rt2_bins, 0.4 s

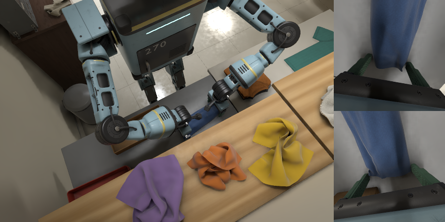R 347 -76 14, 0 0 -100, 100 3 0, 110. L 327 144 15, 0 0 -100, -100 -3 0, 90. Base. Camera 610 -234 1045, -35 13 -93, 47 88 -6

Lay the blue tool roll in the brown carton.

0 128 128 127 128 128 128 0 128 128 127 128 128 128 45 128 128 128
